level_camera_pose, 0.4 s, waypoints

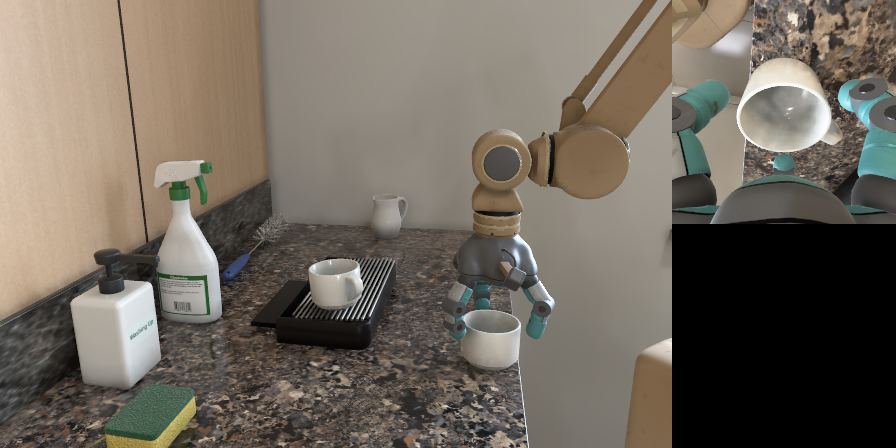R 205 334 714, 0 100 1, -85 -1 53, 94, tips 0 -57 120, 50 29 120, -50 29 120. Camera 404, -1 27 96, 100 3 0
R551583428500600501415499553094t500500500i500500500m500500500

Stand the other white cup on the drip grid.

R551592428501600500415500552080t500508500i495497500m506496500
